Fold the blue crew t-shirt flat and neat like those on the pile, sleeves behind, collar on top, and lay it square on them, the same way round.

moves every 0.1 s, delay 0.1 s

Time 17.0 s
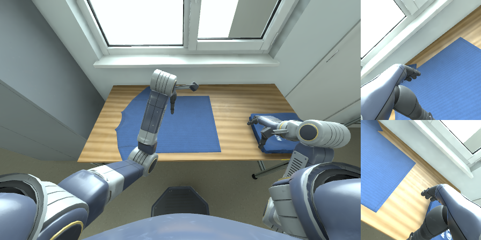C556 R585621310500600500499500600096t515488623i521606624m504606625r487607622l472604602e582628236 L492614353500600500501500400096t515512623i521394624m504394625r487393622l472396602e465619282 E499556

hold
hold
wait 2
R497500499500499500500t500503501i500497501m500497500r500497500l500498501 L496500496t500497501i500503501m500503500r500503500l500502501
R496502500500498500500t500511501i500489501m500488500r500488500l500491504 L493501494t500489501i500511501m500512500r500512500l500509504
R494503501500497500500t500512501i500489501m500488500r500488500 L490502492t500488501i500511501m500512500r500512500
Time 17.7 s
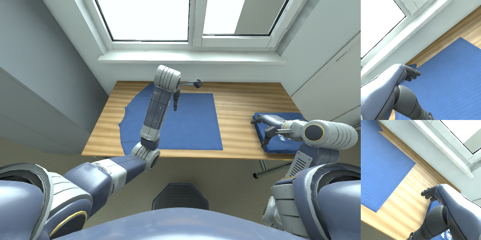C556 R585621309500600500500500600096t515488623i521605624m504606625r487606622l472604603e582628235 L493614353500600500500500400096t515511623i521395624m504394625r487394622l472396603e465620283 E500556

R493504501500497500500t500512500i500489500m500488500r500489500 L489502491t500488500i500511500m500512500r500512500
R492505501500496500500t500511500i500489500m500488500r500488500l501492503 L487503489t500495500i500502500m500501500r500506500l501504502
R491506501501495500500t500512500i500489500m500488500r500488500l501486503 L484505487t500490501i500505500m500504500r500506500l501506503
R489508502501494500500t500512500i500489500m500488500r500488500 L481507484t500496500i500502500m500504500r500503500
R487510503500493500500t500505500i500499500m500499500r500496500l500495501 L478508481i500504500m500505500r500503500l500504502
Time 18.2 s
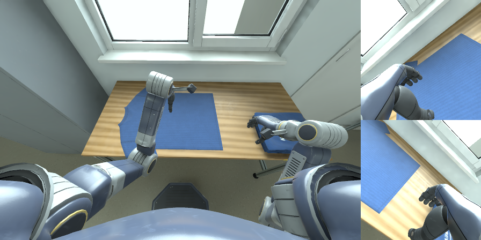C556 R581624310500600500491500600059t515510625i521584626m504583625r488583622l473585609e577630235 L486616347500600500500500400069t515493625i521410626m504409625r488411622l473408608e460625276 E500556

R485512504500491499500t501516498i500493499m500497499r500496500l500497500 L474510478t500496500i500503500m500502500
R484514504500490499500t500499500i500499500m500499500r500498500 L472513476t501481499i500511500m500505500
R482516504500490500500t501511498i500491499m500493499e473507504 L470516474t500497500i500501500m500502500
R482518504501490500500t499495500i500499500m500498500e466508506 L469518472t500506500
R482521504500489500500i500501500e467506504 L468521470m500499500
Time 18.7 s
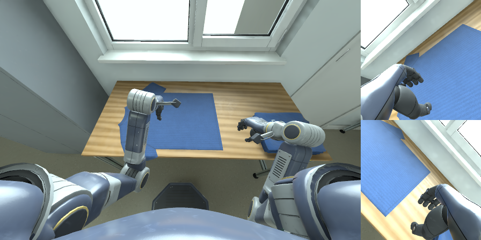C556 R573632313500600500473500596039t516522624i521575625m504577625r488578622l473580609e564634236 L471623334500600500500500400054t516484625i521416626m504414625r488413622l472411609e452632260 E500556

R483522504500489500500t499494501e472503501 L467524469
R484523504500489500500e473502500 L469526469
R485524504500490500500 L470528469
R485525503500491500500 L472528470
R488524503501491500500 L474528471
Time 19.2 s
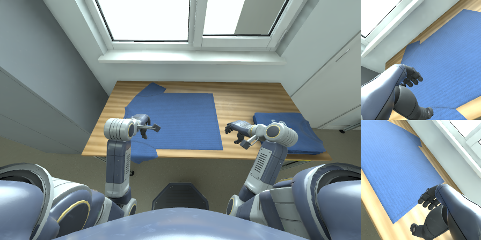C556 R564646316500600499454500589047t515516624i521578625m504578625r488578622l473580609e549635237 L454638318500600500500500400064t515492625i521413626m504414625r488413622l472411609e446634228 E500556

R489524502501492500500 L477529473
R491523502500493500500 L480530474
R492522502500494500500 L482529477
R493520502500495500500 L485528480
R494518501500495500500 L487526482
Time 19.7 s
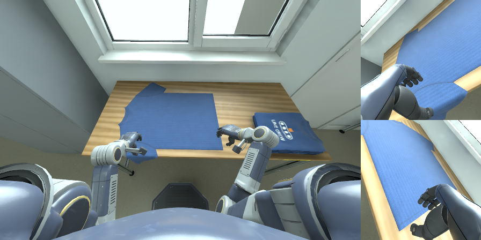C556 R559659318500600500442500582047t515516624i521578625m504578625r488578622l473580609e542634236 L442654304500600500500500400064t515492625i521413626m504414625r488413622l472411609e446624203 E500556

R495516500500496500500 L490523484
R497513500501497500500 L492520487
R498511500 L493517490
R498509500500498500500 L495513492
R498507500 L496511493
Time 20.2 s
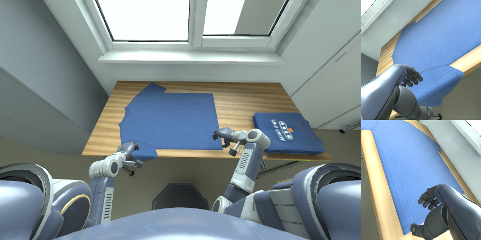C556 R556667319500600500437500578047t515516624i521578625m504578625r488578622l473580609e540634236 L437666297500600500500500400064t515492625i521413626m504414625r488413622l472411609e446618194 E500556

R499505500500499500500 L497509494
R499504499 L498507495
R500502499
hold
hold
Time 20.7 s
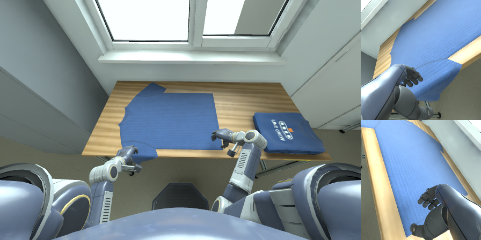C556 R556669319500600500436500577047t515516624i521578625m504578625r488578622l473580609e540634236 L436669295500600500500500400064t515492625i521413626m504414625r488413622l472411609e446617193 E500556

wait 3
R500499499
hold
hold
R501502499 L500502499
R501506499 L500506499
R501511499 L501510499
R501513499 L501513499
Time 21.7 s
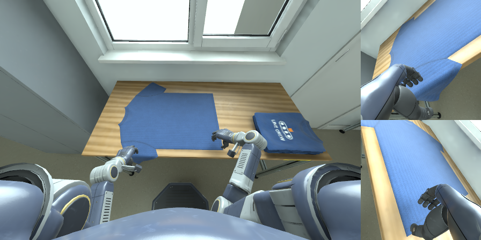C556 R556671319500600500436500577047t515516624i521578625m504578625r488578622l473580609e539634236 L436671295500600500500500400064t515492625i521413626m504414625r488413622l472411609e446617193 E500556

R500511499 L500512498
R500507500 L500508499
R501504499 L500503499
R501501499
hold
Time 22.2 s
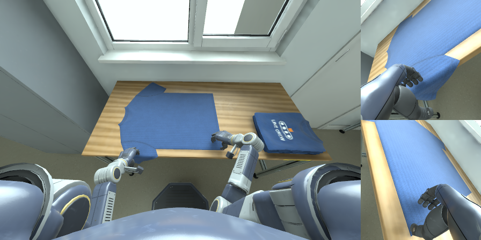C556 R557676319500600500436500577047t515516624i521578625m504578625r488578622l473580609e538633236 L436676295500600500500500400064t515492625i521413626m504414625r488413622l472411609e446617193 E500556

hold
L500500499
R500501499 L500502499
R500502499 L500503499
R500502499 L500502500
R500501500 L500502500
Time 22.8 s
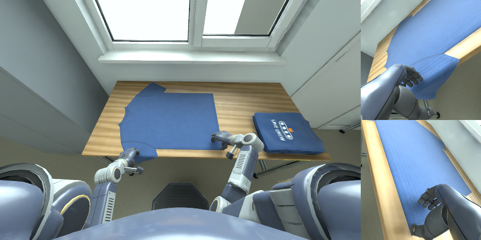C556 R557676319500600500436500577047t515516624i521578625m504578625r488578622l473580609e538633236 L436677295500600500500500400064t515492625i521413626m504414625r488413622l472411609e446617193 E500556

R500501500
R500502499 L500502499
R500502499 L500502499
R500502499 L500502499
R500502499
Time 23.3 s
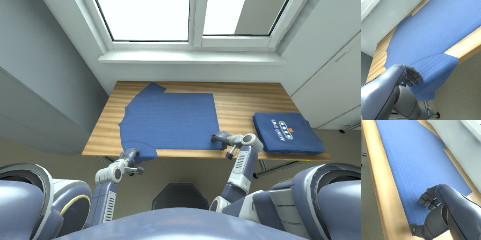C556 R557678319500600500436500577047t515516624i521578625m504578625r488578622l473580609e538633236 L436678295500600500500500400064t515492625i521413626m504414625r488413622l472411609e446617193 E500556

hold
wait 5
R500500500
R500501500 L500501499
R500501499
R500501499 L500502499
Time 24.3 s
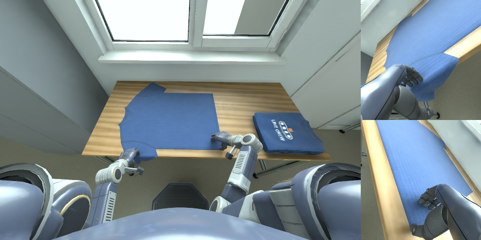C556 R557678319500600500436500577047t515516624i521578625m504578625r488578622l473580609e537633236 L436678295500600500500500400064t515492625i521413626m504414625r488413622l472411609e446617193 E500556

Rm500500501 Lm499499500
R500502499t501500500 Li500501499
Ri500499500
hold
R500501500
L500502500
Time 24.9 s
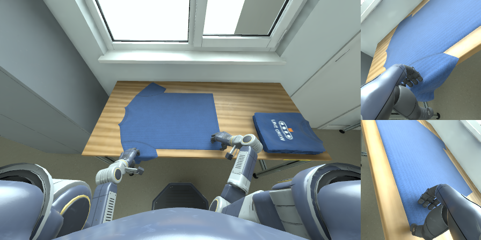C556 R557678319500600500436499577047t515516624i521578625m504577625r488578622l473580609e537633236 L436678295500600500500500400064t515492625i521414625m504413625r488413622l472411609e446617193 E500556

Rm500501500 Li500500501m500500501
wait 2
Rm500501501
L500502499m501498500
Li500499500
L500502501
Rm500502500 L500502505m500499501
L500502508
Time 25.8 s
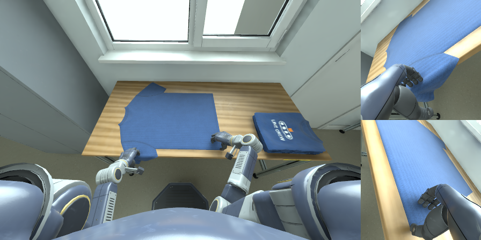C556 R557678319500600500436500577047t515516624i521578625m504577625r488578622l473580609e538633236 L436678296500600501500501400064t515492625i521414626m505414625r488413622l472411609e446618194 E500556

L500502509
L500502509
Ri500500501 L500502508i500499500m500497501
Rm500502501 L500501508
L500501508
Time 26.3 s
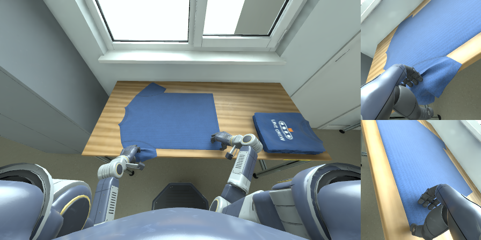C556 R557678319500600500436500577047t515516624i521577626m504578625r488578622l473580609e538633236 L436678300500600501500501400063t515492625i521414626m504414625r488413622l472411609e446621198 E500556

Rm500501501 L500502508i500499500m499497501
Ri501500500 L500502508
Ri501500499 L500502508m499496500
L500502509
L500502506
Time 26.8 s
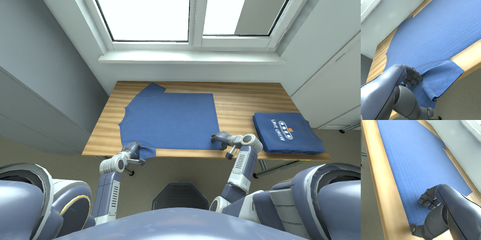C556 R557678319500600500436499577047t515516624i521577626m504578626r488578622l473580609e538633236 L436678305500600501500501400064t515492625i521413626m504414626r488413622l472411609e446624202 E500556

R500502499
Ri499500500 Lm500498501
hold
Lm501499501
Lm501499500
Rt499500500 Li501499499
hold
L500501500
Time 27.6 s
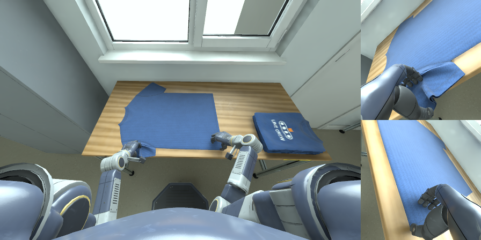C556 R557678319500600501436499577047t515516624i521577625m504578625r488578622l473580609e537633236 L436678306500600501500501400065t515493625i521413625m504412625r488413622l472411609e446624203 E500556

Rm500501500 L500501503
L500502506i499500501m500500501
Rm499500500 L500502508i499501501
Rm500500501 L500502508
Rm500500501 L500502507
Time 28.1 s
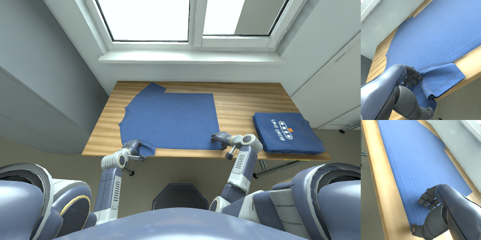C556 R556678319500600500436499577047t515516624i521577625m504578625r488578622l473580609e537633236 L436678309500600501500501400064t515493625i521414625m504415625r488413622l472411609e446626207 E500556

Rt501500500 L500502507m500497501
L500502508
L500502508
Rm501500500 L500502508i500499500m499497501
L500502507
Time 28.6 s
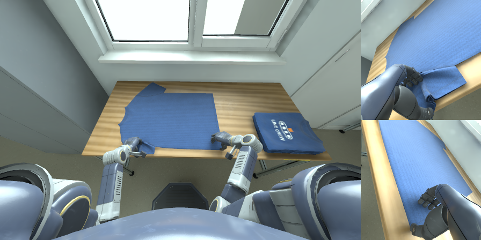C556 R556678319500600501436499577047t515516624i521577625m504578625r488578622l473580609e537633236 L436678313500600501500501400064t515493625i521414626m504414625r488413622l472411609e446628210 E500556

L500502504t500499499m499496500
Lm500499500r500503500l500503500
Lt500495500i500503500m500502500r500507500l500507500
Lt500492501i500505500m500505500r500507500l500507500
Rm499500500 Lt500495501i500504500m500504500r500505500
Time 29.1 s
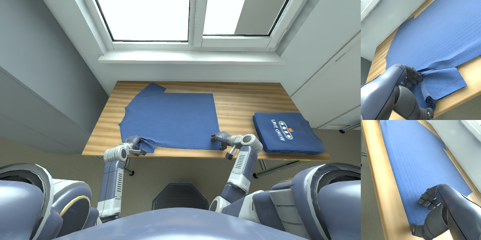C556 R556678319500600500436499577047t515516624i521577625m504578625r488578622l473580609e537633236 L436678315500600500500500400063t515492624i521415626m504414625r488416622l473415610e446629212 E500556

Lt500497500i500503500m500504500r500504500l500503500
hold
Lt500499500r500502500l500502500
Ri501501501 Lt500499500m500502500r500502500l500502500
R500501500t500505500i500496500m500496500r500495500l500495500 Lt500493500i500504500m500503500
R499501501i500495500 Lt501480497i500511499m500507499
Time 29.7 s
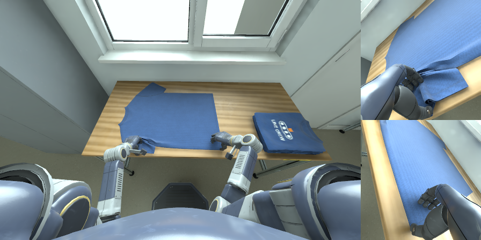C556 R556678319500600500436500577045t515517624i521577626m504577625r488577622l473579609e537633236 L436678315500600500500500400054t515488625i521419626m504419625r488424622l472422609e446629212 E500556

R498502501i500494500m500495500r500495500l500495500 Lt502467492i500518497m500510498r500502500l500502500
R499502501t500504500i500495500m500496500r500495500l500495500 Lt503465489i500520495m500513497r500505500l500505500
R499502501t500504500i500495500m500496500r500494500l500495500 Lt503475491i500517496m501513498r500508500l500508500
R498502501t500504500i500494500m500496500r500495500l500495500 L500501499i500512498m501511499r500509500l500509500
R498502501t500504500i500494500m500496500r500494500l500495500 Lt501490497i499511497m500508499r500508500l500508500
